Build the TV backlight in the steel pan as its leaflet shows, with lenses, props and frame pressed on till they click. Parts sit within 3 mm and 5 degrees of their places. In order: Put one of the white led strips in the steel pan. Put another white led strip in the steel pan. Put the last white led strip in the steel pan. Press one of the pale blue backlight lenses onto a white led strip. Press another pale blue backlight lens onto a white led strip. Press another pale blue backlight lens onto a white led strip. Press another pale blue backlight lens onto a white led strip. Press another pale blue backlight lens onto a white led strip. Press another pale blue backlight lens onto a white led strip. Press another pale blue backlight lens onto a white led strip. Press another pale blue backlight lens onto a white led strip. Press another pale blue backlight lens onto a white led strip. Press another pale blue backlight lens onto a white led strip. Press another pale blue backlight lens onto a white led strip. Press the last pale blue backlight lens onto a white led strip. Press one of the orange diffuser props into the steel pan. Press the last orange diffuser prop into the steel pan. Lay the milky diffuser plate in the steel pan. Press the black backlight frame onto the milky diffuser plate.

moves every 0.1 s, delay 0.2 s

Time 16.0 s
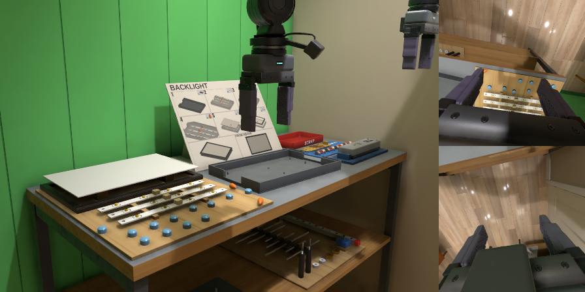C513 R624507490500600500572500569094e689411524 L523533426500600500428500431094e566442368

hold
R500497500 L500497500
R500490500e500491500 L500490500e500491500
R500483500e499482500 L500483500e500482500
R499480500e499478500 L499480500e500478500
R500483500e499481500 L500483500e499481500
R500488500e499487501 L500488500e499487500
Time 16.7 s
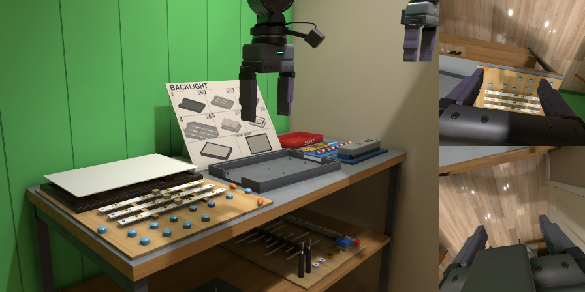C513 R623500490500600500572500569094e689404524 L523526426500600500428500431094e566435368

hold
hold
hold
L500499500
hold
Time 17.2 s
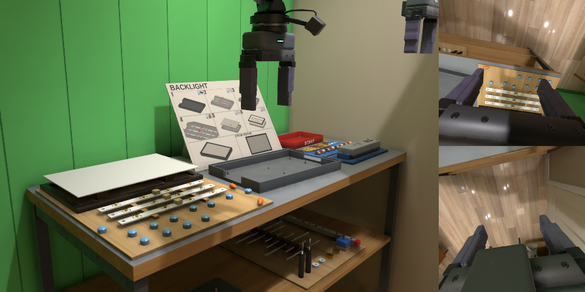C513 R623497490500600500572500569094e689401525 L523523426500600500428500431094e565432368

hold
L499500499
L498499496
L497499492500500501500
L495500489
L493500487501501501500e505501491
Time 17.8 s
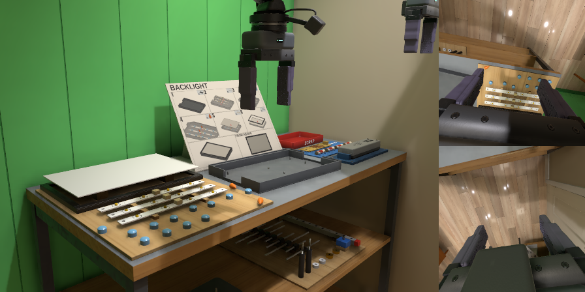C513 R623497490500600500572500569094e689401525 L523523424500600500428500431094e566432367

L492500484501501502500e506501489
L492500481501501502500e506504487
L492502478e506505486
L491503476501501501500e506507485
L492504475501502502500e507508483
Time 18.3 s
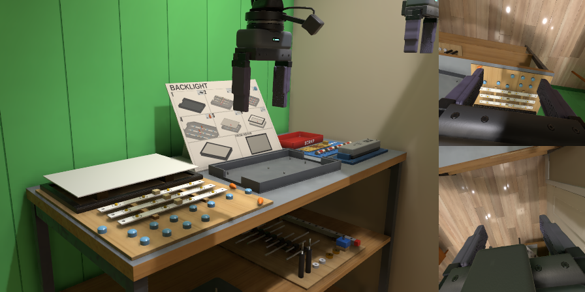C513 R623497490500600500572500569094e689401525 L519523416497600502427499432094e569434360

L493507475501503501500
L494510475501503501500
L495511475501503501500e507514483
L497514476502504500500e507517483
L498517478502506500500e506519484
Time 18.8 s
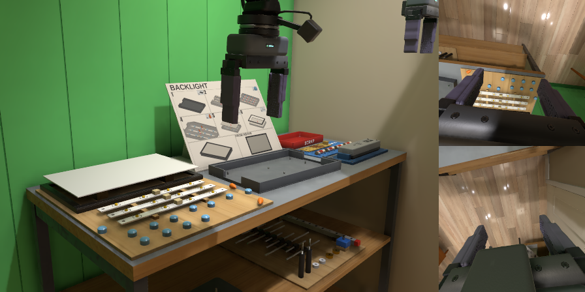C513 R623497490500600500572500569094e689401525 L514527402495600504424499435094e573440351

L500519480501507500500e505519486
L501521484501507500500e503519489
L502523487501508499500e502521490
L503524491501510499500e500522493
L503525495501511499500e499522495
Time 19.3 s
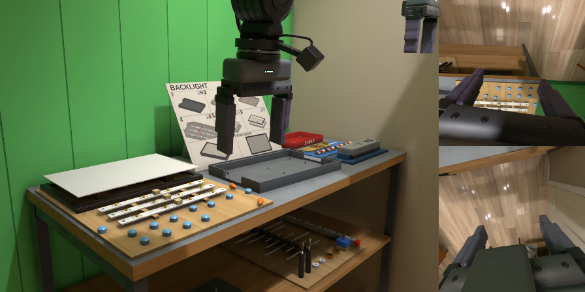C513 R623497490500600500572500569094e689401525 L514537391497600508416502445094e575451344

L503526498501511499500e498524496
L503525501501512499500e497523498
L503524504501514500500e496519501
L503522506500514500500e495517502
L502520508500514500500e493516505
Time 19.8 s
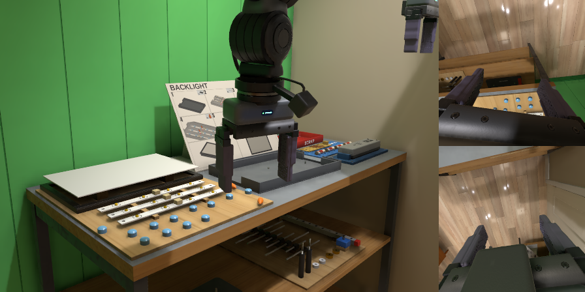C513 R623497490500600500572500569094e689401525 L516551389501599511406504465094e573463343

L501518510499514500500e491514508
L500516510499515500500e490511509
L498513510499515501500e492510510
L497511510499514501500
L497509509498513501500
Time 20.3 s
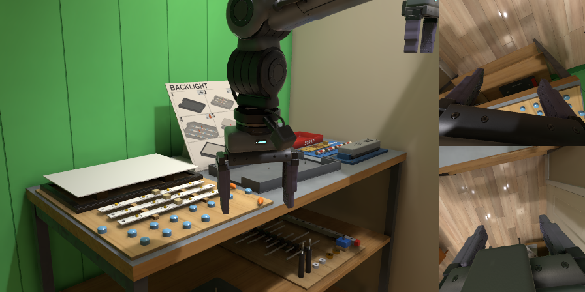C513 R623497490500600500572500569094e689401524 L516561394504600509400504493094e569470347

L497507509498513502500
L496506508498512502500e493503508
L495504506498511501500e493503509
R500500500 L494502505498510502500e493503507
Re500501500 L495501504498509502500e494498507
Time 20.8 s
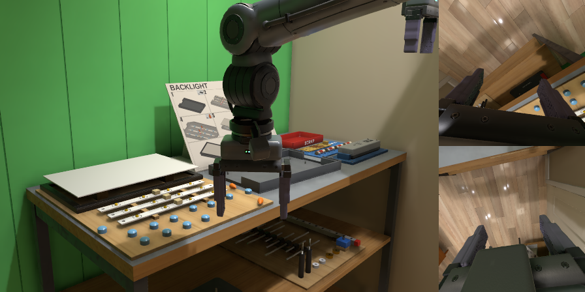C513 R623497490500600500572500569094e689401525 L514566399503600505402502518094e565473352

L496500504498508501500e495497506
L495499504498508501500e495497506
L496499502498506501500e495498504
L498500500498503501500e498498502
L498500501499502501500
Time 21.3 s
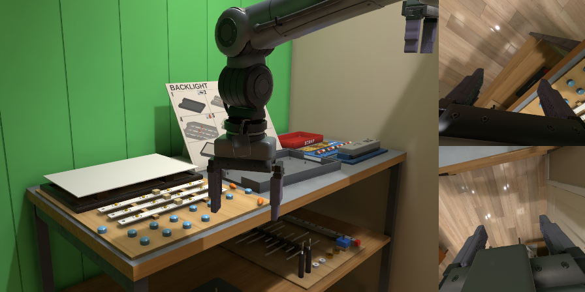C513 R623497490500600500572500569094e689401525 L512566401501600501406500533094e563473355

hold
hold
hold
B502504494
B509515479
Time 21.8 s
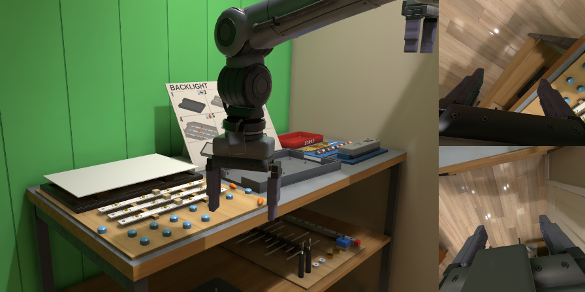C513 R623497490500600500572500569094e689401525 L511566402500600500407500536094e562473356

B516526463
B520532455
L499499500 B518530458
B512520472
B505509487
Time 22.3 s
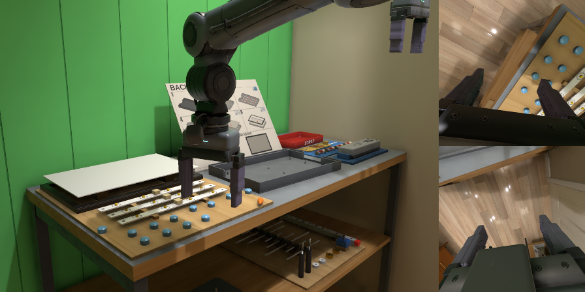C513 R615497494500600500580500559094e685401520 L493566421500600500412500547094e538473369

B504510485
B508521469
B513531456
B514532455
B510524465
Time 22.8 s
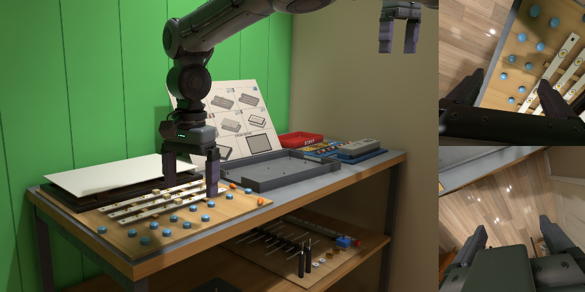C513 R611497497500600500586500551094e683401516 L481566437500600500417500556094e521473381

B504512482
B502510487
B505519476
B508530461
B509535455
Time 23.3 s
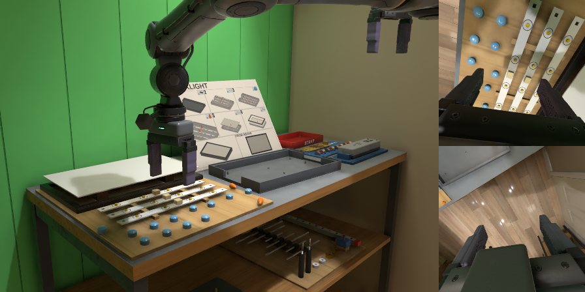C513 R608497500500600500591500542094e680401511 L473567453500600500423500564094e505473393

B507531461
B504518477
hold
hold
hold
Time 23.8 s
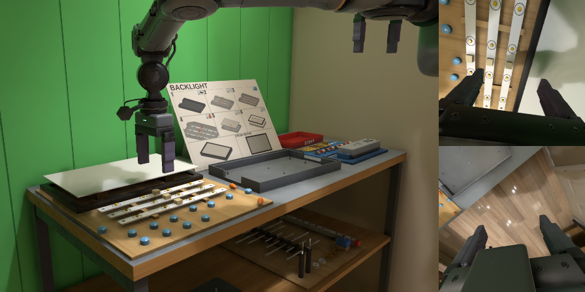C513 R602497502500600500595500531094e676401505 L462566471500600500431500572094e489473407

hold
hold
hold
R510500503 L500503499500500500460
R522500508 L499506499500500500460
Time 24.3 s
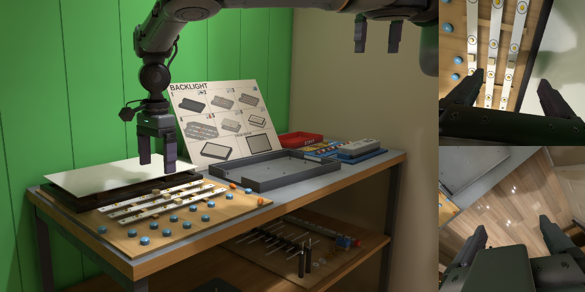C513 R602497502500600500595500532094e676401505 L463566470500600500431500572094e490473407

R534500512 L499510499500500500460
R541500514 L499512498
R537500512 L499513497
R527500509 L498513497500499500460
R513500505 L498509499500499500463
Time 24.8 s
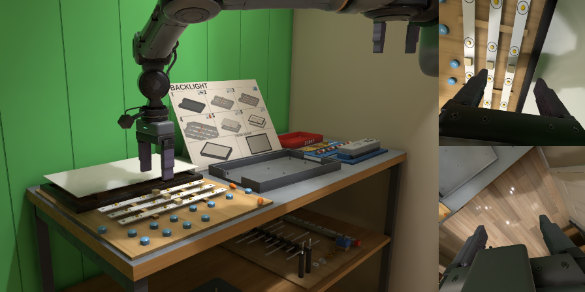C513 R620497507500600500595500532094e694401507 L463572469500600500431500572067e490474408

R504500502 L499507499
hold
hold
hold
L500506500
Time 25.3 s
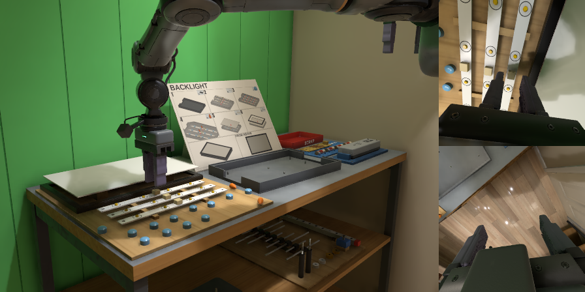C513 R623497509500600500595500532094e697402508 L462575468500600500430500572030e490474408

L500512500
L501514499
L501513499
L500508500
hold
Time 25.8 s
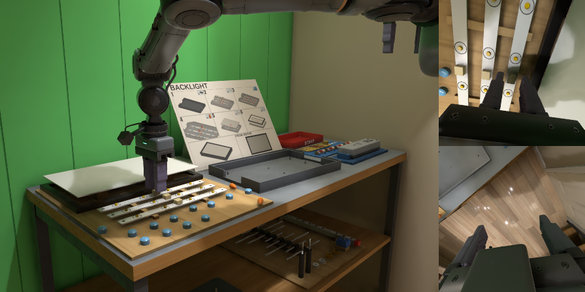C513 R623497509500600500595500532094e697402507 L462580468500600500430500572030e489475410

L500500500
L500500499500501500470
L500500500
hold
hold
hold
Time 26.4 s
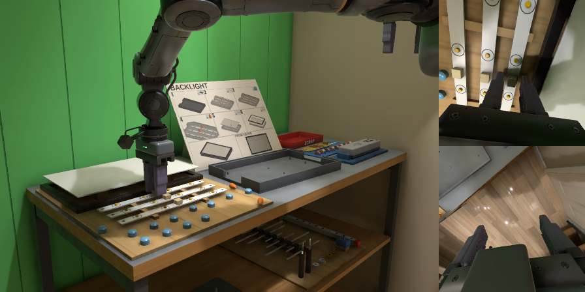C513 R623497509500600500595500532094e697402507 L462581468500600500431500572024e489476410

hold
L500498500
L502489502
L505479506
L516478517
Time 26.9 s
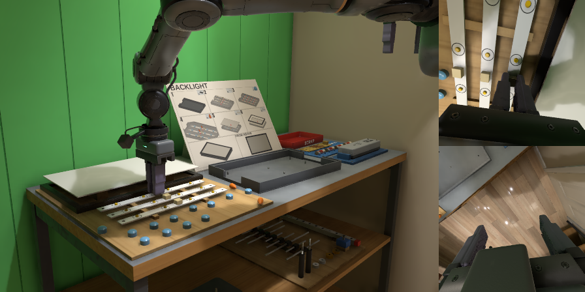C513 R623497509500600500595500532094e697402507 L463579469500600500431500572013e489475410

L527482530
L534491536
L535497537500501500500
L535499538500502500500e499499532
L535500538500502499500
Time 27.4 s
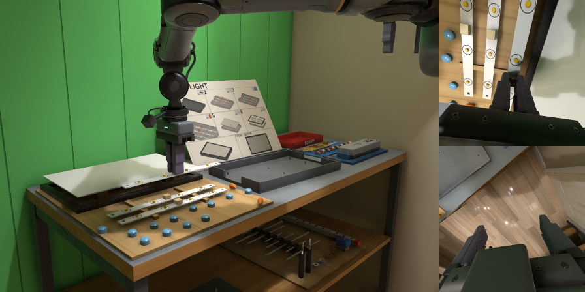C513 R623497509500600500595500532094e697402507 L477571484500600500431500573013e489475417

L535499539501502499500
L535500537500502500500
L535500538500502500500
L535500538
L535500537500502500500
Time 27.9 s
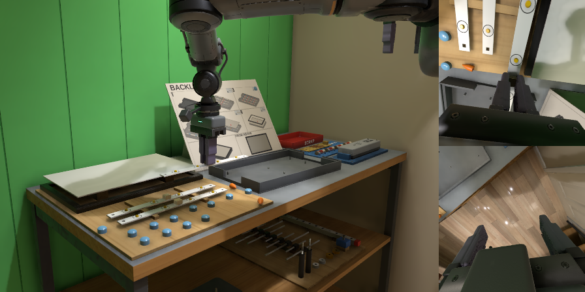C513 R623497509500600500595500532094e697402507 L497571505500600500434500575013e491476437

L535500538e514501542
L535500538500502500500e516501540
Re500499497 L535500538e519502540
L535500537500501500500e522503540
L535501538501501500500e524503538
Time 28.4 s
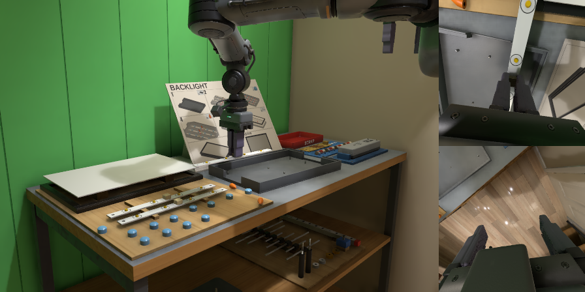C513 R623497509500600500595500532094e697402507 L517572526500600500437500577013e500477460

L534508537e527507537
R500500499 L531514533e529509535
L520519522
L509520510
L502514502
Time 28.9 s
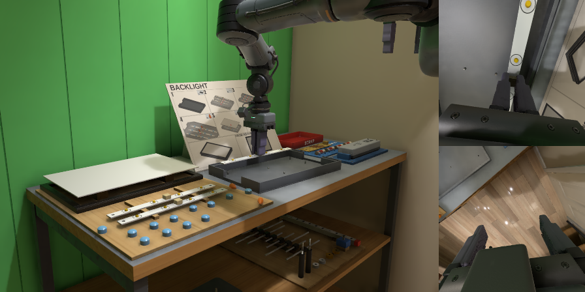C513 R623497509500600500595500532094e697401507 L534577544500600500437500578013e514481478

hold
hold
L499500499
hold
hold
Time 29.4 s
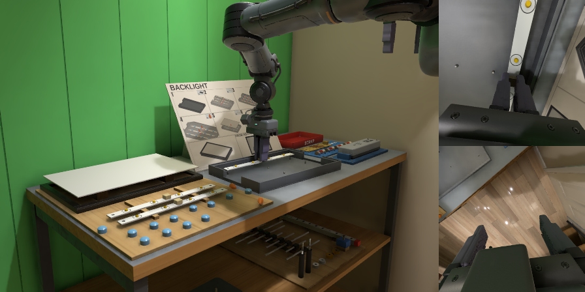C513 R623497509500600500595500532094e697401507 L534580544500600501437500578013e515483479

L501502500
L502504499
L501506499
L500507500
L500507500
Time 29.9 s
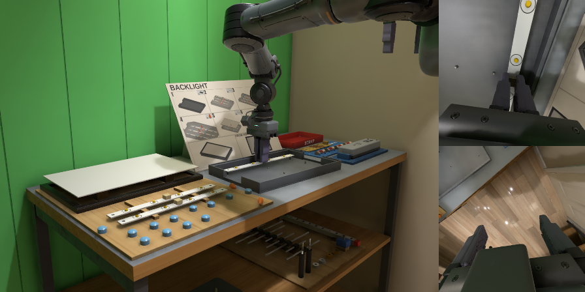C513 R623497509500600500595500532094e697401507 L535582544500600500437500578013e516484479

L500507500
hold
hold
hold
L500501500500500500511
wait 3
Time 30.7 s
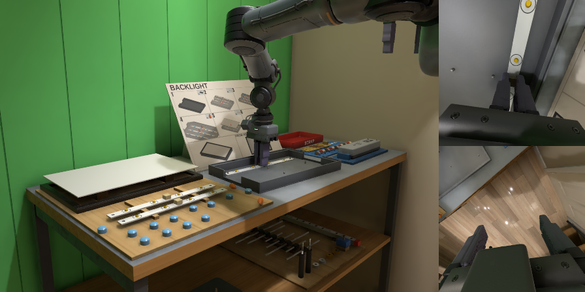C513 R623497509500600500595500532094e697401507 L534584544500600500437500578013e516485479

hold
hold
L500498500
L499487498
L495476493500500500506
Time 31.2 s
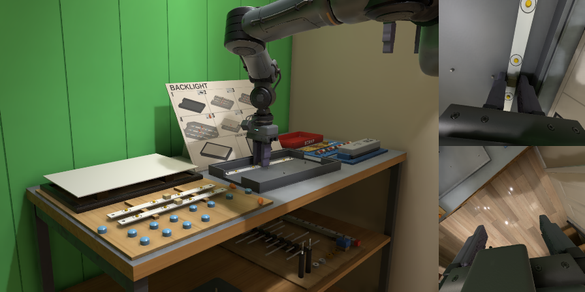C513 R623497509500600500595500532094e697401507 L535584544500600500437500578024e516485479

L483475480
L474480466
L468488458500499500500
L467496456500498500500
L467500455499498500500e476495457
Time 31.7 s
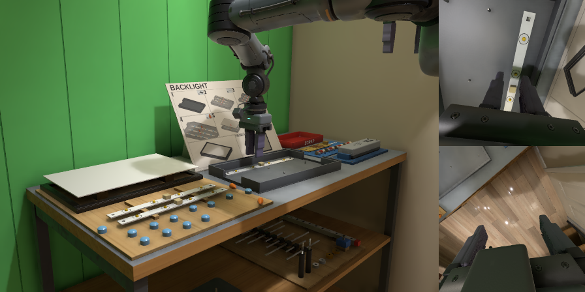C513 R623497509500600500595500532094e697401507 L524573531500600501437499577030e503479465

L467501456499498500500e480493457
L466500456500498499500
L466500456500498499500
L466501455500498500500
L467500456500498500500
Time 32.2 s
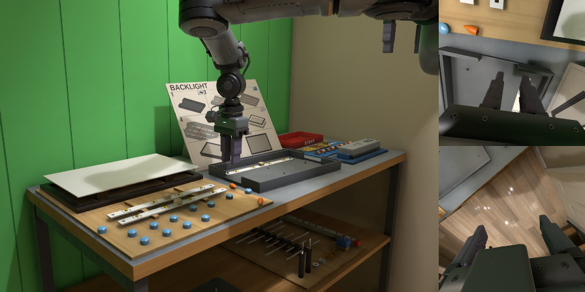C513 R623497509500600500595500532094e697401507 L505573506500600500434500575030e492477440

L467500456500498500500
L466500456500498500500
L466500456
L466500456499498500500
L467501456
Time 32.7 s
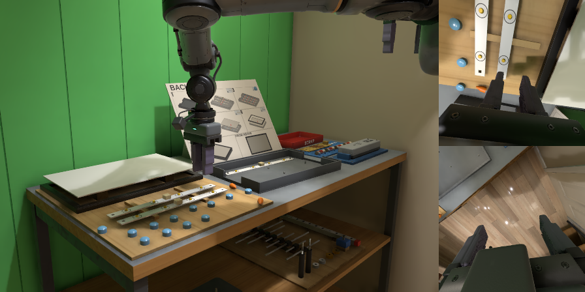C513 R623497509500600500595500532094e697401507 L486573482500600501431500573030e489475414

L468501457
L474502465
L481504475
L490503487
hold
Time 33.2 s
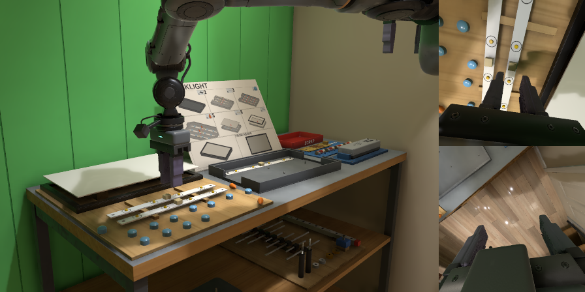C513 R623497509500600500595500532094e697401507 L470575461500600500430500572030e491473399

hold
L500500501
L500501500
L500506500
L501512500500501500500
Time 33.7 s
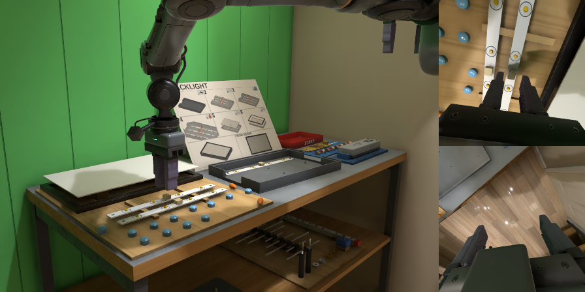C513 R623497509500600500595500532094e697401507 L470575460500600500430500572030e491473399

L501514501
L500513500
L500508500
hold
hold
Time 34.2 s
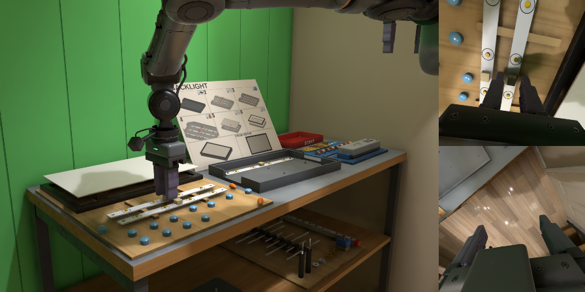C513 R623497509500600500595500532094e697401507 L470581460500600500431500572030e491474401

L500500500500500500470
hold
hold
hold
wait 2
L500498501
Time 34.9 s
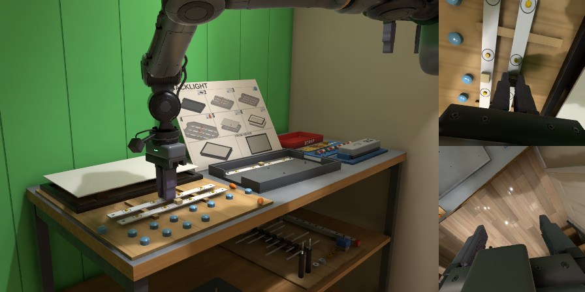C513 R623497509500600500595500532094e697401507 L470581460500600500431500572013e491474401

L501489502
L505480505
L517479516
L528482527500500500500
L534489534500501500500
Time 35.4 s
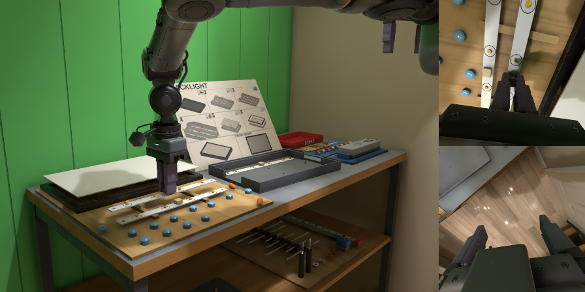C513 R623497509500600500595500532094e697401507 L472575462500600500431500572013e491473400

L536496535
L537500536500502500500
L538500536e496501534
L537500535500502500500
L536499536500502500500
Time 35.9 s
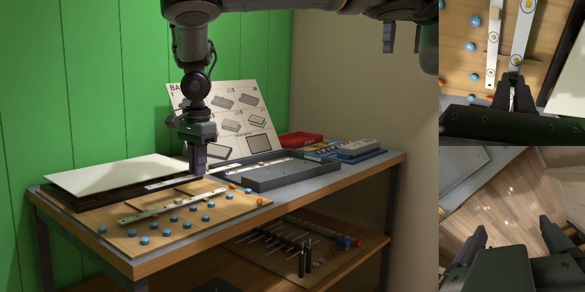C513 R623497509500600500595500532094e697401507 L492572481500600500432500574013e489475416

L537500535500502499500
L537500535
L536500535500501500500
L537500536500502500500e510502543
L537500536500502500500e513501544
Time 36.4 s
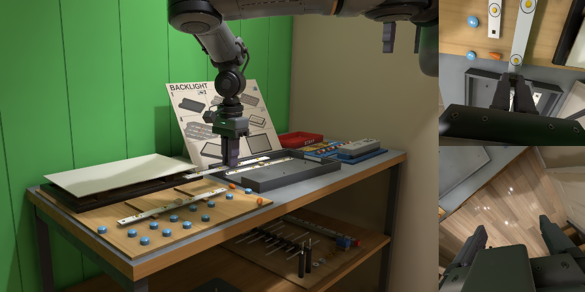C513 R623497509500600500595500532094e697401507 L512571500500600500435500576013e491477438

L536500536500502500500e516500544
L537500535e519494545
L537501535501501500500e522497544
L535507534e524504540
L532514531e525509535
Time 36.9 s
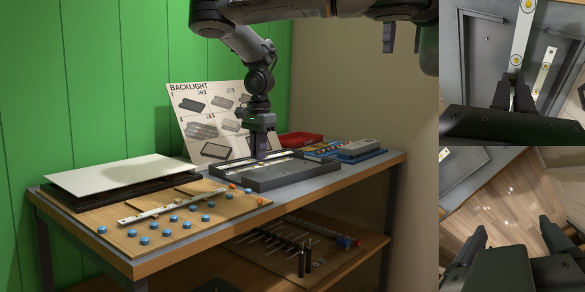C513 R623497509500600500595500532094e697401507 L533572520500600500437500578013e501476463

L521520520e519511524
L510521509
L502514501
hold
L499500501
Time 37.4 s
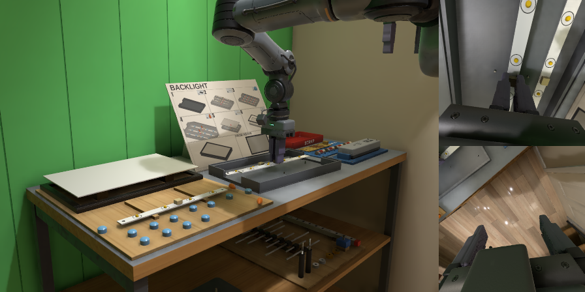C513 R623497509500600500595500532094e697401507 L545580531500600500437500578013e510481474

hold
hold
L500501499
L500503500
L500506500
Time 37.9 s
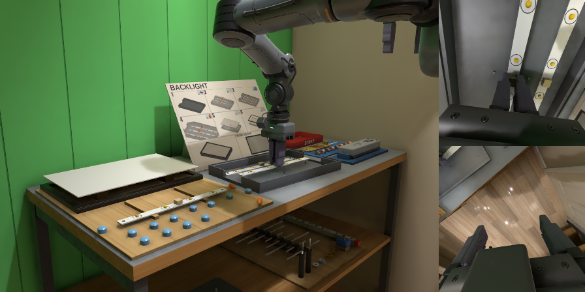C513 R623497509500600500595500532094e697401507 L545581531500600501437500578013e510481474

L500507500
L499507500
L500506501500500500500
L500504500
hold
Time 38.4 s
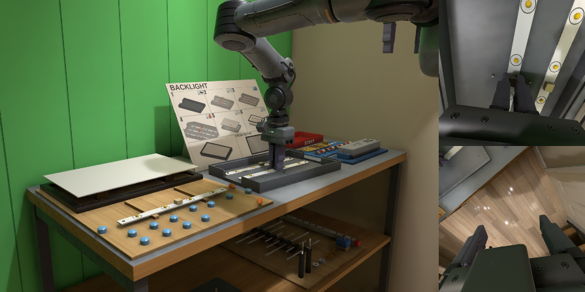C513 R623497509500600500595500532094e697401507 L545584531500600500437500578013e511483475

hold
L500501500
L500500500500500500511
hold
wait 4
L500498500
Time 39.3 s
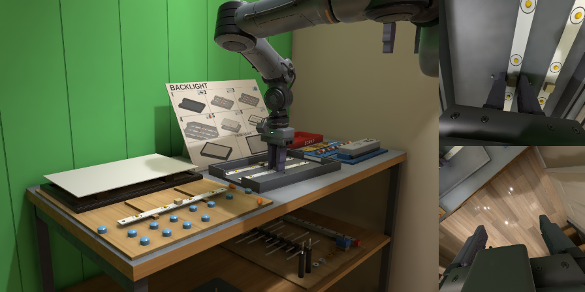C513 R623497509500600500595500532094e697401507 L545584531500600500437500578024e511483475

L499488498
L495477494500500500506
L483475482
L473480468500499500500
L467489460
L466496458500499500500
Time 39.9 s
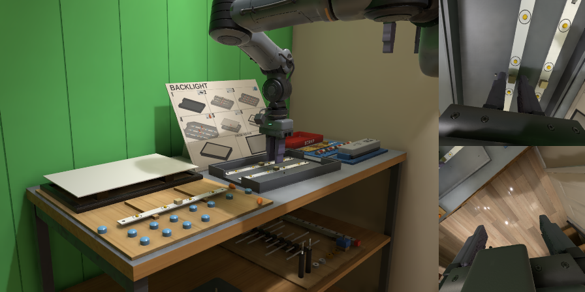C513 R623497509500600500595500532094e697401507 L540575526500600500437500578026e503478465

L465499458499498500500e479494454
L465500458499498500500e482494452
L465500459500498500500e485495450
L465501457e489497451
L465500458500499500500e492496449
